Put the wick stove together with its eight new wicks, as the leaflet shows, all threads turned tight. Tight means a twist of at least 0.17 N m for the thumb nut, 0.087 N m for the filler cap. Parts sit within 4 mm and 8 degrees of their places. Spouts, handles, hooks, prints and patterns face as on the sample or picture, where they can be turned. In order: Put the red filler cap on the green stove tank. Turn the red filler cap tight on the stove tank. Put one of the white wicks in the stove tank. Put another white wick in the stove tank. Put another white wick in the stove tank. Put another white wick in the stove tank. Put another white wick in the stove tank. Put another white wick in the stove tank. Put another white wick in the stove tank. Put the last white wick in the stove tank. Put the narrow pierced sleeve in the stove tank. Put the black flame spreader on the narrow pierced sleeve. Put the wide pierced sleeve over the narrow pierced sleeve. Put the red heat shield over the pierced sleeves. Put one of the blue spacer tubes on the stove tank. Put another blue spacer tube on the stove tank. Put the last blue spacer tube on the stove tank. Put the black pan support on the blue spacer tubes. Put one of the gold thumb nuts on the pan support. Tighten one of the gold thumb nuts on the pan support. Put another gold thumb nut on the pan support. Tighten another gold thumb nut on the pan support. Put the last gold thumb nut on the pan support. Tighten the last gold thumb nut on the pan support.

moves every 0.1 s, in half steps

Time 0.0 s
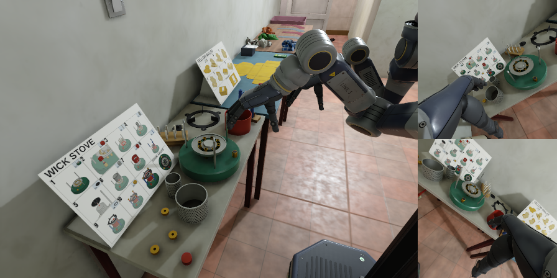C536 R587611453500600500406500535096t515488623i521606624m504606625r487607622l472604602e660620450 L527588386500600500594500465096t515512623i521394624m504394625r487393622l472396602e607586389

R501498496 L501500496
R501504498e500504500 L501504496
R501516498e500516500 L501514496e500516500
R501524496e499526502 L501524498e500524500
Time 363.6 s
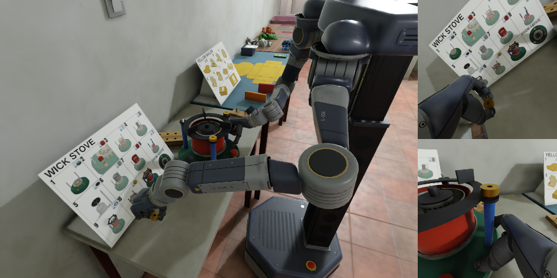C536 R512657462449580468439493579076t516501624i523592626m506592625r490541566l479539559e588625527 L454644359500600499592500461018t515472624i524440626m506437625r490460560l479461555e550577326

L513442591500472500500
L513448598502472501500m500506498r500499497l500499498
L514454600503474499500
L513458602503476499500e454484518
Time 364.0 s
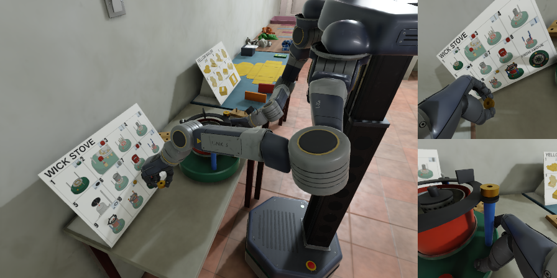C536 R512657462449580468439493579076t516501624i523592626m506592625r490541566l479539559e588625527 L457633381500600500598500480018t515472624i524440626m506437625r491459557l479460552e544568326

Rt489501500 L513462602500476500500r499499499l500499499e444490527
Rm498499500 L513466602500478500500e438502536
L513468604500480500500e430500546
L515470605500480500500r500499499l500499499e423498558
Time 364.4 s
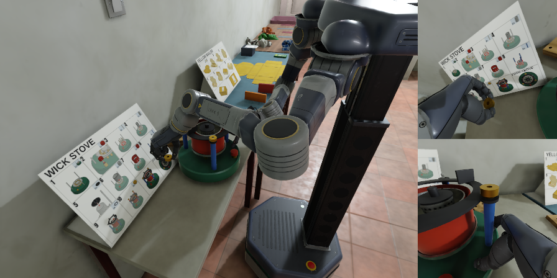C536 R512657462449580467439494579076t516501625i523592626m506592625r490541566l479539559e588625527 L460626404500600499600500496018t515472624i524440626m506437625r490458557l478459551e531566334

L515470603500478500500e425498565
L515470603501476498500e422492577
L515472605501476498500e423490590
L515472605500474500500e430492601
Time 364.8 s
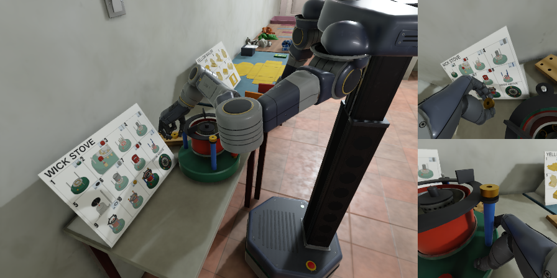C536 R512657462449580467439494579076t516501625i523592626m506592625r490541566l479539559e588626527 L463619427500600500599500515018t515472624i524440626m506437625r490458556l478458551e514565352

Rm499500501 L515472605500472500500e438496613
L515474603500478500500e450494616
L515476598500484500500e463488610
L511484582
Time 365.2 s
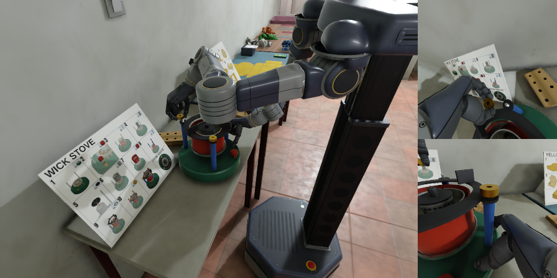C536 R512657462449580467439494579076t516501625i523592626m506592625r490541566l479539559e588625527 L467614449500600500596500530018t515472624i524440626m506437625r490458556l478458551e502563376

Rt489500498 L510492558500498500500
Rm499500500 L506496528
hold
Rt489501499 L500500500502500501500
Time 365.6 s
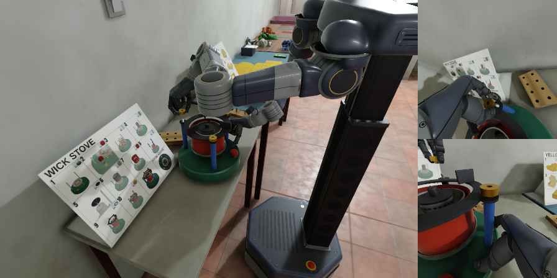C536 R512657462449580468439493579076t516501624i523592626m506592625r490541566l479539559e588625527 L468613454500600500595500530018t515472624i524440626m506437625r490458556l478458551e501563384

hold
hold
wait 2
Rm499500501 L501500498
Rt489501500 L500502496
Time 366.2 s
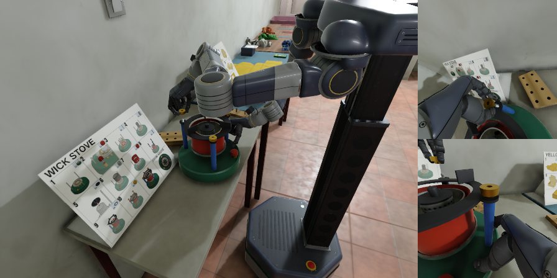C536 R512657462449580468439493579076t516501624i523592626m506592625r490541566l479539559e588625527 L467613454500600500595500530018t515472624i524440626m506437625r490458556l478458551e501563384

hold
hold
Rt489501499
hold
Rm499501500
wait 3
L500508500
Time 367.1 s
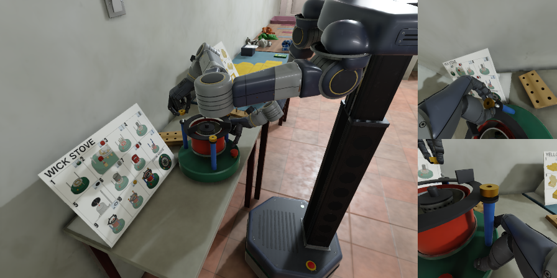C536 R513657462449580467439494579076t516501625i523592626m506592625r490541566l479539559e588625527 L467614454500600500595500530018t515472624i524440626m506437625r490458556l478458551e501564384

L499518502
L499520502
Rt489500499 L499516502
L499512502
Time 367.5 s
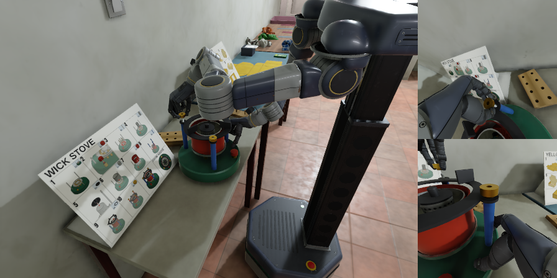C536 R512657462449580467439494579076t516501625i523592626m506592625r490541566l479539559e588625527 L467617454500600500595500530018t515472624i524440626m506437625r490458556l478458551e501566384

L502510501
L503510499
L501512498
L500512500e499498502
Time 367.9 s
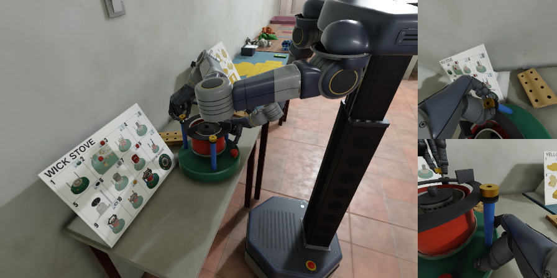C536 R512657462449580467439494579076t516501625i523592626m506592625r490541566l479539559e588625527 L467620455500600500595500530018t515472624i524440626m506437625r490458556l478458551e501567384

L500512500
hold
hold
hold
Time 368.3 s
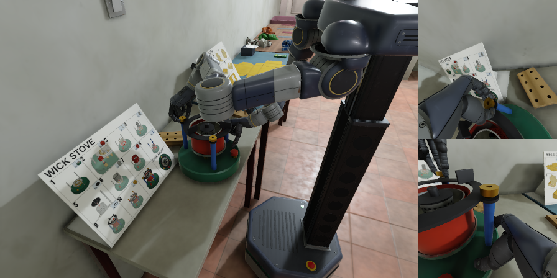C536 R512657462449580467439494579076t516501625i523592626m506592625r490541566l479539559e588625527 L467622455500600500595500530018t515472624i524440626m506437625r490458556l478458551e501567384

L502502501498542499500t503486496r500499500
L502502501498584499500t503488497i499507498m500505498e515494424
L503500499500598500500t503489497i499506498
L504500500503598499500t502490497m500504498e527492416
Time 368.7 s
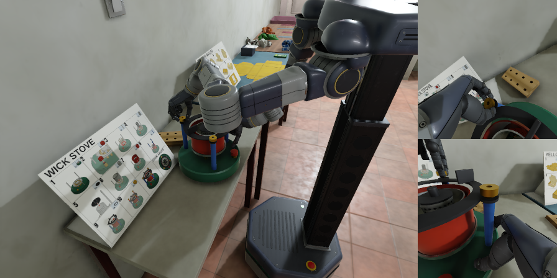C536 R512657462449580467439494579076t516501625i523592626m506593625r490541566l479539559e588625527 L467622455500600499596500471019t516472624i524440626m506437625r490457556l478458551e504566371

L504502501503592499500t501490498i499506498m500503499e524486434
L504500501500584500500t500491498e518482454
Rt489499499 L504500501500578500500
L502500501502574501500i499505499
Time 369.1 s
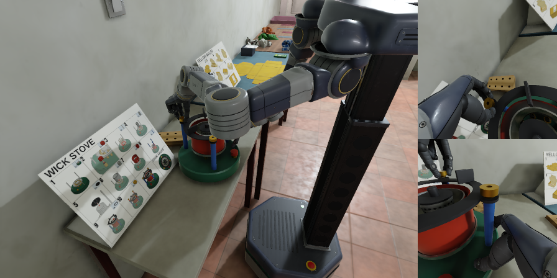C536 R512657462449580467439494579076t516501625i523592626m506592625r490541566l479539559e588625527 L468622455500600499560499420019t515472624i524440626m506437625r490457556l478458551e508563361

L503500499502572501500t501492498l501501501
L503500499500574500500r500500501
L502500501500578500500
L503500499500582500500e486524540
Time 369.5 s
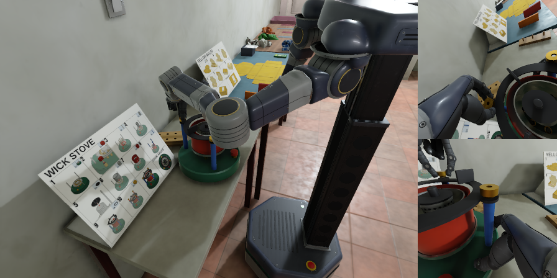C536 R512657462449580467439494579076t516501625i523592626m506592625r490541566l479539559e588625527 L468622455500600500515500401019t516473624i524440626m506437625r490457557l479459552e508571362

L503500499500590500500m500503499
L503500499500598500500
L501500498499600502500e469486600
Rm499501501 L501500498499600502500e473468612
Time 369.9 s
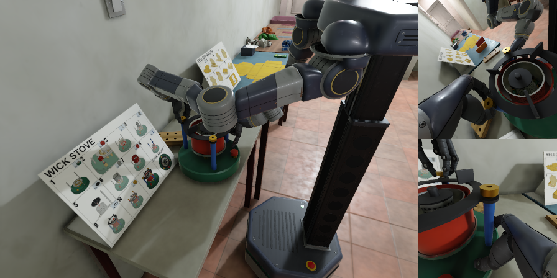C536 R512657462449580467439494579076t516501625i523592626m506592625r490541566l479539559e588625527 L468622454500600500446500416019t516473624i524440626m506437625r490457557l479459552e503571379

L501500498499600502500
Rt489499498 L501500498500586500500
L500498500498548499500
L500498500497516501500
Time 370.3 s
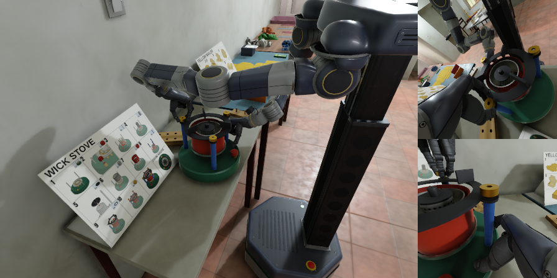C536 R512657462449580468440493579076t516500624i523592626m506592625r490541566l479539559e588625527 L468622454501600500408501461020t517473624i524440626m506437625r490457557l479459552e501566402

Rt489500499 L501500498
Rt489501500 Lt498491498m500502499
L500500500499498502500t499494499i499503499m500501499
Rt489501499m498501500 L500500500499492502500t500499500i500501500m500501500
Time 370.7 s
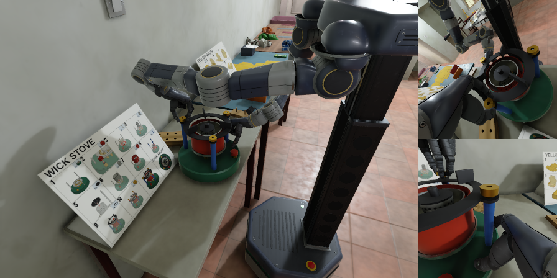C536 R513657462449580468439493579076t516501624i523592626m506592626r490541566l479539559e588625527 L468622454500600500408500461020t516473624i524440626m506437625r490457557l479459552e501566402

L500500500500488500500t501501500i500499500m500499500e500498485
L497500501500486500500t501502500i500498500m500498500
L497500501500476500500t501503500i500496500m500496500
L500500500500444500500t500505500i500493500m500495500r500500501l500500501
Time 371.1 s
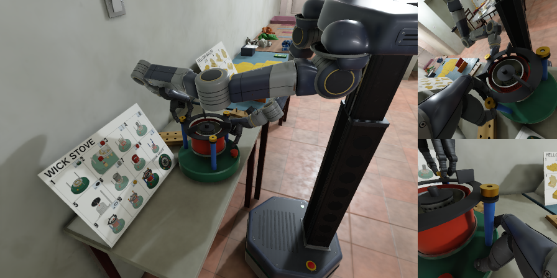C536 R512657462449580468439493579076t516501624i523592626m506593625r490541566l479539559e588625527 L467622455500600500417500445026t517476625i524436626m506434625r490457557l479459552e501566398

L501500498499416502500t499502500i500490499r500500503l500501502e509520385
Rm499501501 L501500496499406502500t499500500i499493499m500497500r500502506l500502505
L503500499502404501500i499498499r500501504l500501504e525510394
Rt489502500 L500498500502404501500t499499500l500500503
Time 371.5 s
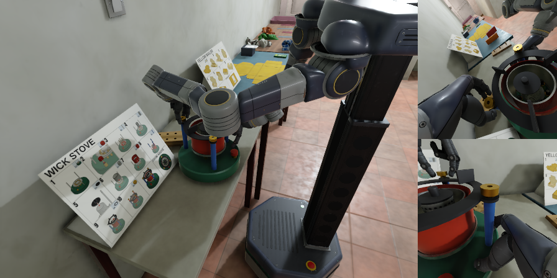C536 R513657462449580468439493579076t516501624i523592626m506593625r490541566l479539559e588625527 L467622454500600499474499404033t516477625i523429625m506430625r490458562l478460556e504570373

L500498500502406501500r500500502e526486424
Rt488501500 L502500501502414501500l500500502
L502500501503424499500r500500502e512460464
Rm499500500 L501498503503428499500r500501502
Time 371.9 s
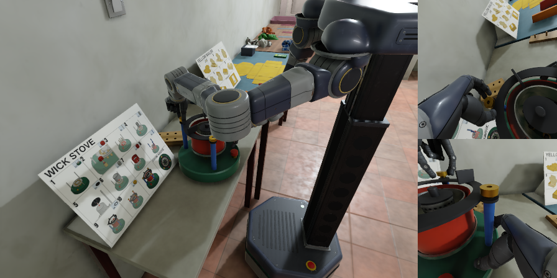C536 R513657462449580467439494579075t516502625i523592626m506593626r490541566l479539559e588625527 L467622454500600500536500407032t515477625i523429625m506430625r490458564l478460558e508564360

L502500501500430500500l501500501e500470494
L502502501500430500500e499514502
Rt488500498 L500500500500426500500e496540516
L499498502500420500500l500501501
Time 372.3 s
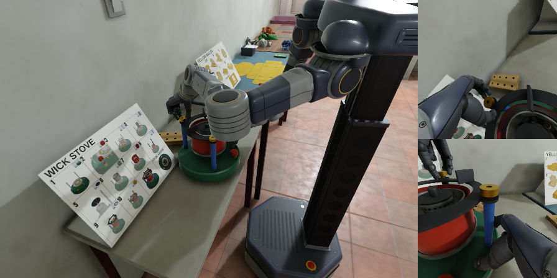C536 R512657462449580467439494579076t516501625i523592626m506592625r490541566l479539559e588625527 L468622454500600500580500439032t515477625i523429625m506430625r490459566l479460559e508565361

L499498502500412500500
L499500502500408500500e474502567
L500500500500404500500
Rm499500501 L498500499498402499500e477508592
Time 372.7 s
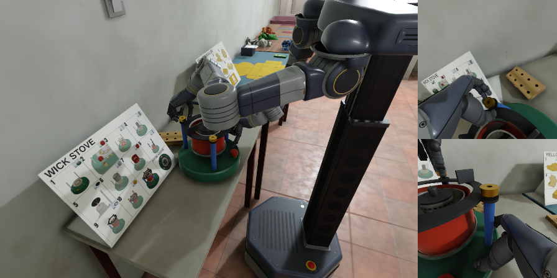C536 R512657462449580468439494579076t516501624i523592626m506593625r490541566l479539559e588625527 L468622454500600501600500506032t515477625i523429625m506430625r490459566l478461560e503567374

L500500500498424499500
L502500501498464499500
L503500499
hold
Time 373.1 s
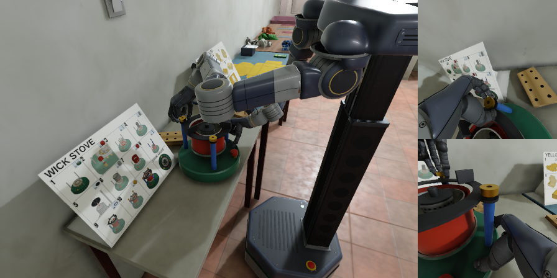C536 R512657462449580468440493579076t516501624i523592626m506592625r490541566l479539559e588626527 L467622454500600500595500530032t515477625i523429625m506430625r490459566l478461560e501568384

hold
Rm499500500 L500500500500504500500t500494499i500507500m500505500
L500500500500508500500i500509500
L501500498500510500500t500495500i500504500m500505500
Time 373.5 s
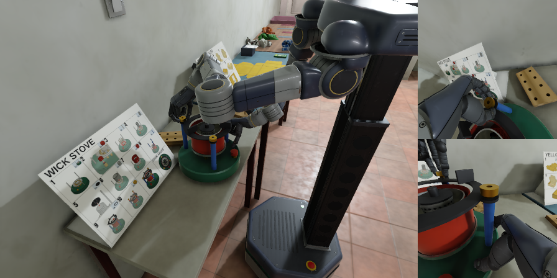C536 R512657462449580468439494579076t516501624i523592626m506592625r490541566l479539559e588625527 L467622454500600500596500526023t515473624i524435625m506434625r490459566l478461560e502568383

L501500498500510500500t500501500i500501500m500502500
Rt489501499 L500500500500508500500t500497499m500501499l500500499
L502500501500514500500t500495498i500502499m500501499r500500497l501500497
L503500499500546500500t500496499e508492458
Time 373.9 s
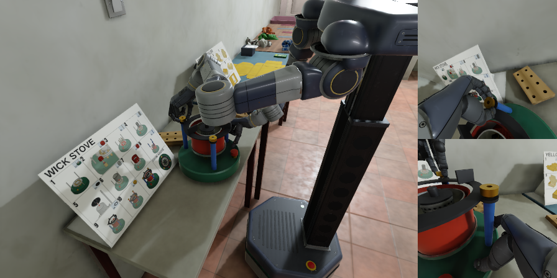C536 R512657462449580468439494579076t516501624i523592626m506592625r490541566l479539559e588625527 L468622454500600500599500514022t515472624i524435625m506435625r490460564l479461558e502568381

L501500498500580500500t500496500m500502500r500500497l501500497
L501500498500592500500r500500497e523490419
L500500500500594500500i500502500l500499498
Rt489501500 L500500500500588500500t500494499i499504500m500503499r500499498e522488444
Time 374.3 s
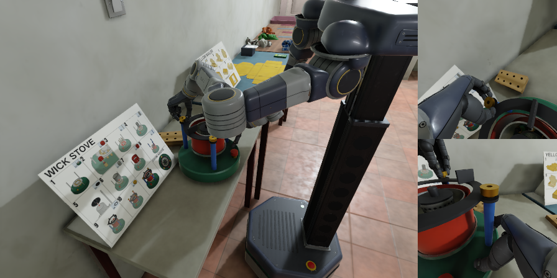C536 R513657462449580468439494579076t516501624i523592626m506593625r490541566l479539559e588625527 L468622454500600499589499455022t516472624i524435625m506435625r490460561l479461556e506565365

L500500500502578501500r499499498l500499498e517486462
L500500500502572501500t499493498i499504499m500504499
L500500500503572499500i500504499r500499498l500499498
L500500500500572500500m500503499r500499498
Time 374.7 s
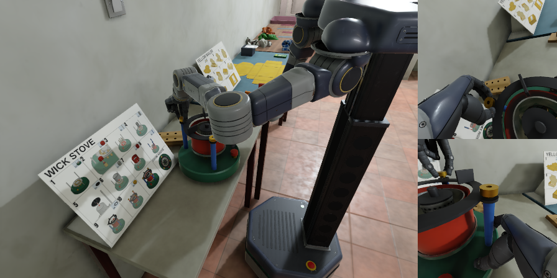C536 R513657462449580467439494579075t516502625i523592626m506593625r490541566l479539559e588624527 L468622454500600500550500413021t515472624i523436625m506436625r490459559l479460553e509565359

L500500500500574500500
L500500500500580500500
L500500500500586500500
L500500500499592502500e472506571
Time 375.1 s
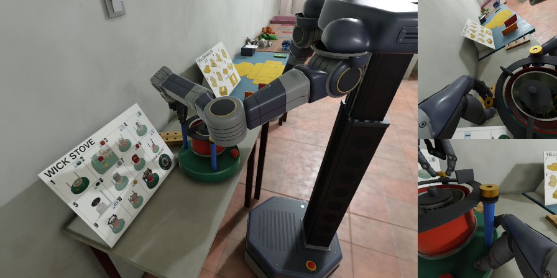C536 R513657462449580467439494579075t516502625i523592626m506593625r490541566l479539559e588624527 L467622454500600500483500401021t515472624i524436625m506436625r490458558l478459553e507572367

L501500503499596502500
L501500503500598500500
Rt489500498 L502500501498598499500e474464621
L502500501497596501500
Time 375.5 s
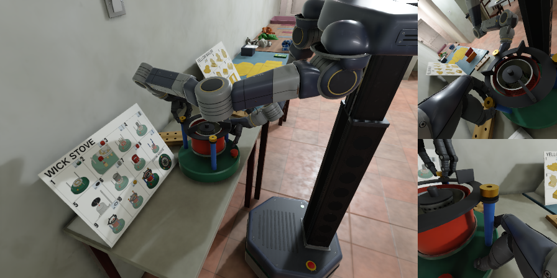C536 R512657462449580467439494579076t516501624i523592626m506592625r490541566l479539559e588625527 L467622454500600500421500438021t515472624i524436625m506436625r490458558l478459553e501569388

L501498503499578502500
Rt489500499 L502498501498540499500
hold
hold
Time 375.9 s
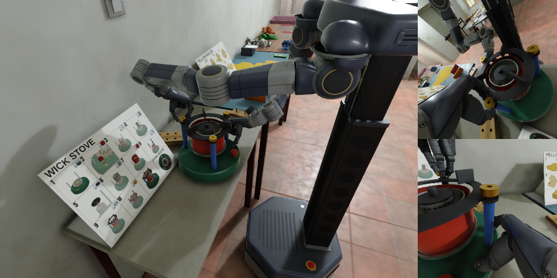C536 R512657462449580468439494579076t516501624i523592626m506592625r490541566l479539559e588625527 L467622454501600501408501461021t516472624i524436625m506436625r490458558l478459553e501566403

L502498501499496502500t500494499m500501500
L502498501499490502500t500498500i500501500
L502500501500486500500t500501500i500499500m500499500
Rm499500501 L502500501500480500500t500502500i500498500m500498500
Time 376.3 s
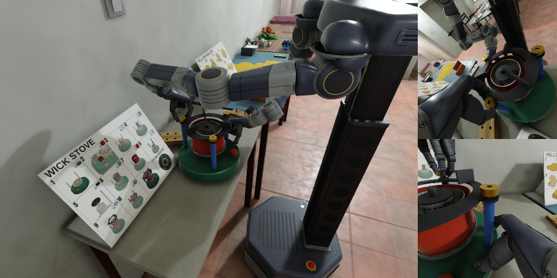C536 R512657462449580468439494579076t516501624i523592626m506592625r490541566l479539559e588625527 L467622454500600500411500455023t516473625i524436626m506436625r490458558l478459553e501566400

L502500501500452500500t500503500i500496500m500497500e499506433
L501500498500420500500t500503500i500496500m500496500
L501500496500406500500
Rm498501501 L501498496500404500500t500501500i500498500m500498500r500501502l500500502e526516392
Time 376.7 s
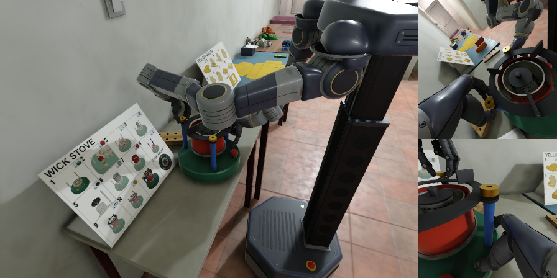C536 R512657462449580468440493579076t516501624i523592626m506592626r490541566l479539559e588625527 L467622454500600499453499412031t515477624i524431625m506431625r490458558l478459553e502570380

L503500499500404500500m500498500r500503503
L502500501502404501500r500501506l501503503e528492419
L502500501502414501500l501502503
L500498500502422501500l501501503e510458463
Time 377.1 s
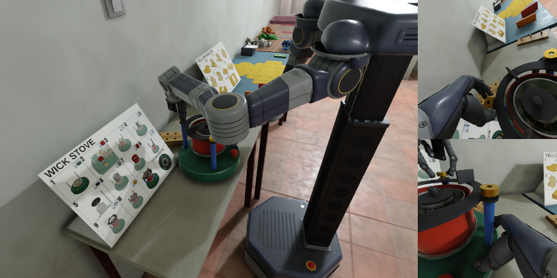C536 R512657462449580468439493579076t516501624i523592626m506592626r490541566l479539559e588625527 L468622454500600499520500402032t515477625i524430625m506430625r490460564l479461557e508568362

L499500502500426500500r500500502
Rt489501499 L502500501501430498500r500500502l500500502e500462494
Rm499501500 L502500501503432499500e502510501
Re498496499 L502500501500426500500e497542512
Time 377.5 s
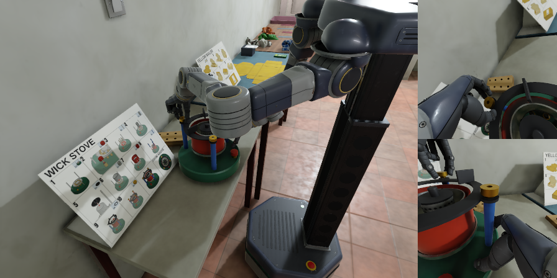C536 R512657462449580468439493579076t516501624i523592626m506592626r490541566l479539559e588625527 L468622454500600500567500426032t515477625i524430625m506430625r490460566l479461559e509562359

L499500502500420500500l500500501
L499500502500414500500
Rt489500500m499500500 L499498502500408500500
L499500502500404500500e473504580
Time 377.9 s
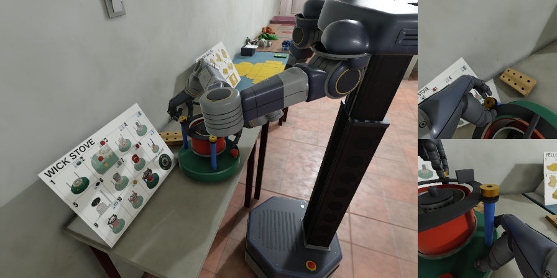C536 R513657462449580467439494579076t516502625i523592626m506593625r490541566l479539559e588625527 L468622454500600501599500484032t515477625i524430625m506430625r490460566l478461559e505567369

L498500499498404499500
L500498500497420501500
L503500499497456501500
L503502499498486499500
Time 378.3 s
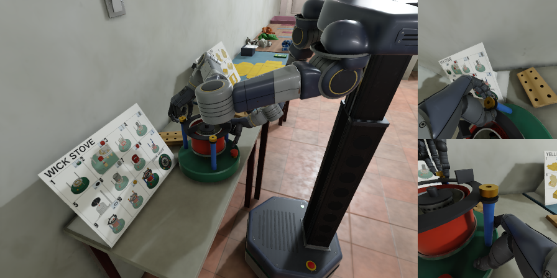C536 R512657462449580467439494579076t516501625i523592626m506592625r490541566l479539559e588625527 L467622454499600500595501530032t515477625i524430625m506430625r490460566l478461560e502568384

L501500498
hold
L501500498500502500500t500494500i500505500m500505500
Rt489500498 L500500500500506500500
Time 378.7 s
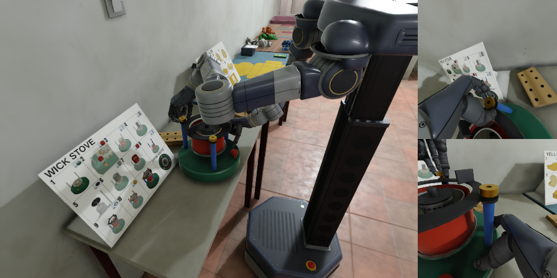C536 R512657462449580467439494579076t516501625i523592626m506592625r490541566l479539559e588625527 L467622454500600500596500529027t516474625i524433626m506432625r490460566l478461560e502569384

L500500500500508500500i500506500m500505500e500492496
L500500500500508500500t499495500m500505500
Rm499500501 L503500499500510500500t500496499i499502499m500501499
L503500499500510500500t500493498i499503499m500502499r500500497l501499498
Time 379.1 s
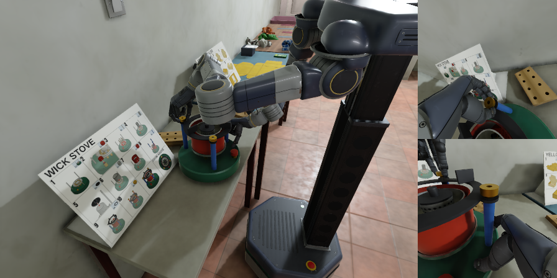C536 R512657462449580468439494579076t516501624i523592626m506592625r490541566l479539559e588625527 L467622454500600500597500523022t516472625i524435626m506435625r490460566l478461559e502567382

L502500501500522500500
L500500500500556500500t500492498i499506499m500505499r500500497l501499497e511494446
L501500498500586500500r500500497
L501500498501594498500i499505499m500504499l500500498e525492420
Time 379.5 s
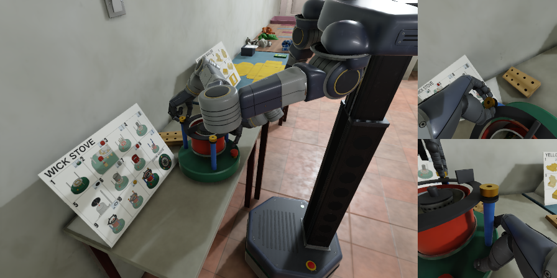C536 R512657462449580468439493579076t516501624i523592626m506592625r490541566l479539559e588626527 L467622454500600500597500475021t515471624i524436626m506435625r490459562l479460556e504567371

L501500498501592498500r500500497l500500498
L502500501500584500500e520484450
L502500501502576501500r500499498l500499498
L500500500502572501500
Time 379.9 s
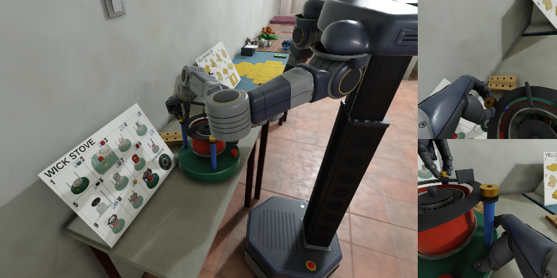C536 R512657462449580468439493579076t516501624i523592626m506592625r490541566l479539559e588625527 L468622454500600500569500427021t515471624i524436626m506435625r490459559l479460554e508564360

L500500500500572500500
L500500500500572500500r500499498l500499499
L500500500500576500500e492528525
L500500500500582500500
